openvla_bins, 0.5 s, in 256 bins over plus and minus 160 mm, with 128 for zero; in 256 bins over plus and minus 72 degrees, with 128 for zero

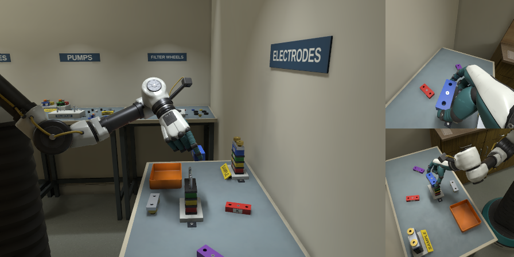R 12 65 771, 52 80 29, 14 26 -96, 46, tips 15 5 124, 15 87 125, 6 45 63, -10 41 57, -22 42 52. Base. Camera 432, 0 -97 -26

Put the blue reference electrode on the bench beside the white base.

158 187 196 128 114 124 80 128 128 128 128 128 128 128 128 128 128 128 128 128 128 128 128 128 128
